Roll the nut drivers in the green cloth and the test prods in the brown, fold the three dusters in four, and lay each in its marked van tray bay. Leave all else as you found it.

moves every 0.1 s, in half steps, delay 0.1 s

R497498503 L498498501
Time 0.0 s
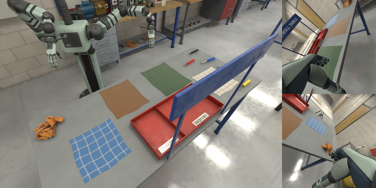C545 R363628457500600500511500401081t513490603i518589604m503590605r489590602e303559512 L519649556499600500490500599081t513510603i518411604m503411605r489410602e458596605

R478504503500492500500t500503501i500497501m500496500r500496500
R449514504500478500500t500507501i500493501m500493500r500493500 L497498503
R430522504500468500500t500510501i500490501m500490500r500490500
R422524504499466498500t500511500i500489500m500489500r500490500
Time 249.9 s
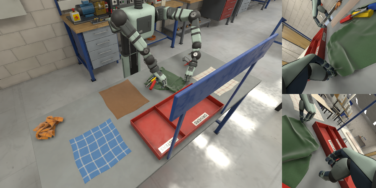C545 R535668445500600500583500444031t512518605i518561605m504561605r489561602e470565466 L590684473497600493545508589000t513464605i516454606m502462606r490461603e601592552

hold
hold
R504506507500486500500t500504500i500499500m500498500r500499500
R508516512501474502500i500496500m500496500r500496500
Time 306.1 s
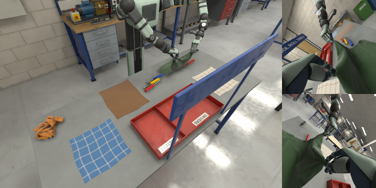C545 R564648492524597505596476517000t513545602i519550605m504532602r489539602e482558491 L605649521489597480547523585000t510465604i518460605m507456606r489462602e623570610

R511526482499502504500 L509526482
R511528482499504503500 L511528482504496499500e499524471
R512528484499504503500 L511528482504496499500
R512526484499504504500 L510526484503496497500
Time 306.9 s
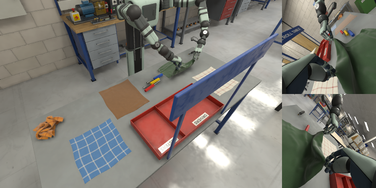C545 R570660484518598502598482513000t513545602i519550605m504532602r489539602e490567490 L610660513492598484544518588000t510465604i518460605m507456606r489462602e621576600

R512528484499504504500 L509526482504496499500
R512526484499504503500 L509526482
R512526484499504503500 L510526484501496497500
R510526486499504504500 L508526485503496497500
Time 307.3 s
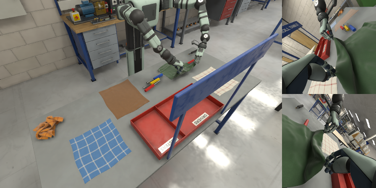C545 R573667480515599501598485510000t513545602i519550605m504532602r489539602e495575491 L613667509494599487541515590000t510464604i518460605m507456606r489462602e619582592

R506526487 L508526487503496497500
R507526489499502503500 L506526487504496499500
R507526489499504503500 L506526487504496499500
R507526489499504503500 L505526490
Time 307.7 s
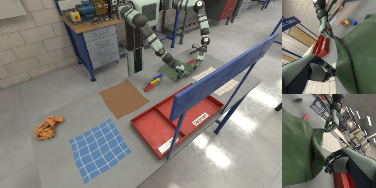C545 R575673477512599501599488508000t513545602i519550605m504532602r489539602e498579492 L616673506495599489539512591000t510464604i518460605m507456606r489462602e618585588

R507526489499504503500 L505526490501496497500
R507526489501504504500 L507526489503496497500
R507524489 L506524487503496497500
R502516493499502503500 L504514492
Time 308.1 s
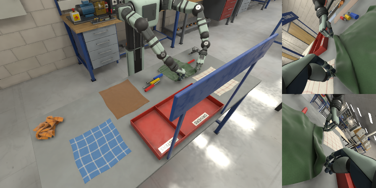C545 R577680474509600501599491505000t513545602i519550605m504532602r489539602e501588494 L618679503497600491537509593000t510464604i518460605m507456606r489462602e614591583

R497504499498502501500
L497498503500500500500
hold
L499498503
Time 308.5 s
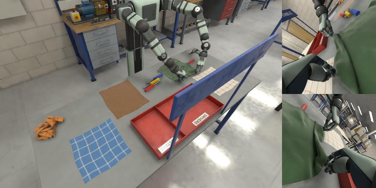C545 R578681473509600501600491504000t513545602i519550605m504532602r489539602e502588494 L618681502497600492536509593000t510464604i518460605m507456606r489462602e614592582

hold
hold
R498498501
hold
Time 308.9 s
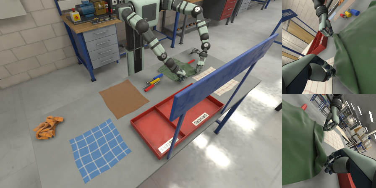C545 R578681473509600500600491504000t513545602i519550605m504532602r489539602e502588494 L618681502497600492536509593000t510464604i518460605m507456606r489462602e614592582

hold
R503500495 L498500501
R507502489501500502500 L498502501502500499500
R507502489501502502500 L498504501
R507502489 L498504501502500499500
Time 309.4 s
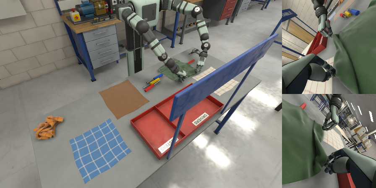C545 R579681472508600501600492504000t513545602i519550605m504532602r489539602e502590494 L618681502497600492536508593000t510464604i518460605m507456606r489462602e614593582

R507502489499502503500 L498502501
R507502489 L498502501502500499500
R507502489501502502500 L498502501
R506502487501502502500 L497504499502500499500
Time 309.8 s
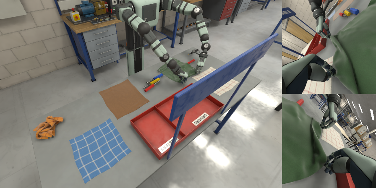C545 R581682469507600500600493503000t513545602i519550605m504532602r489539602e504593496 L619683502497600494536507593000t510464604i518460605m507456606r489462602e613593581

R506502487 L499504498
R508502491498502501500 L500502500501500497500
R503500497
hold
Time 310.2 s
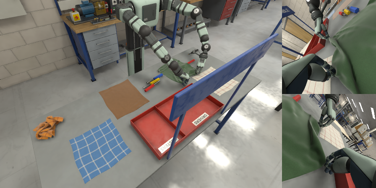C545 R583683466505600500600495502000t513545602i519550605m504532602r489539602e507599499 L619684501498600495536506593000t510464604i518460605m507456606r489462602e612594580

R496498501
hold
hold
hold
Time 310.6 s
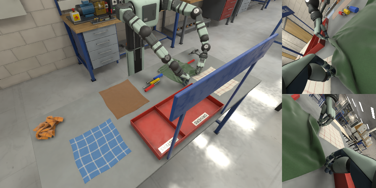C545 R583683465505600500600495501000t513545602i519550605m504532602r489539602e507599499 L619684501498600495536505593000t510464604i518460605m507456606r489462602e612594580

hold
R496496506
R494496506
hold
hold
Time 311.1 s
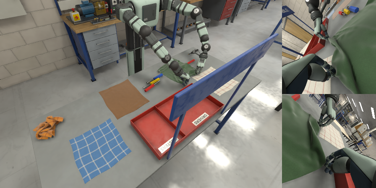C545 R583683466505600500600495501000t513545602i519550605m504532602r489539602e507598499 L619684501498600495536505593000t510464604i518460605m507456606r489462602e612594580

hold
Rt503515491i497486494m500500499r500501500 Lt506475488i498514493m497510495r500498500
Rt501500498i498494497m500506500r499509501 Lt504490495i499500499m497501497r499491501
Rt501484502i499504499m499520503r499516500 Lt504508500i500488501m497491499r499483501
R497498505t501478503i500507500m499525506r499516500 Lt504515501i500484501m499488499r499483500
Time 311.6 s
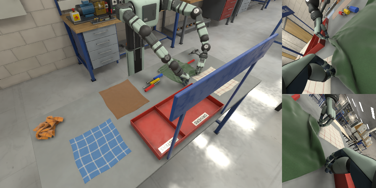C545 R583683466505600500600495501000t512544601i518550605m504533600r489543603e506598499 L619684501498600495536505593000t509464604i518458605m504454606r489457602e612594580

Rt500474503i499508500m499521505r501511500 Lt505517501i500484500m499488499r501488500
Rt499482502i499505501m500512502r501506500 Lm499493500r501494499
Rt499493501i500502501 Lt500504500i500496500
Rt500499500 L496498501
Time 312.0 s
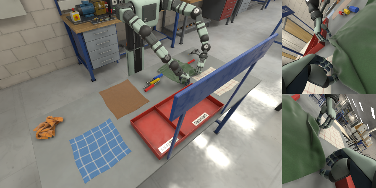C545 R583683466505600500600495501025t513520604i517559605m503556605r489557603e507598499 L619684501498600495536505593026t513480604i518442605m503442605r489442602e612594580

Rt500502500i500499500 Lt499499500i500501500
hold
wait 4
R495486504500502500500 L499488503
R493474504500504500500 L499478503500498500500
